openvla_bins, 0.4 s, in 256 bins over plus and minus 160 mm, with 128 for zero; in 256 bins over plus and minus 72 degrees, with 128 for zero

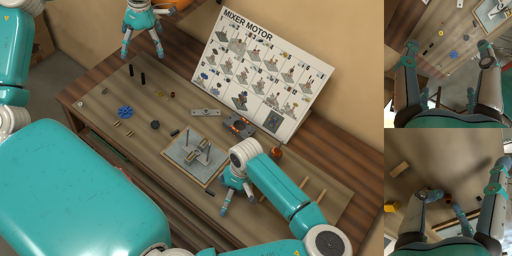R 126 183 1086, -6 54 84, -91 -37 18, 28, tips 0 -21 123, 94 0 110, 0 21 123, -94 0 110. L -143 -247 1019, -6 54 84, 77 56 -31, 126, tips 0 73 123, 73 0 123, 0 -73 123, -73 0 123. Base. Camera 1034, 6 -54 -84

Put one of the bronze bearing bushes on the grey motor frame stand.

128 128 127 128 128 128 56 128 128 128 128 128 128 128 128 128 128 128 128 128 128 128 128 128 128 255 128 128 128 128 128 128 128 128 128 128 128 128 128 128 128
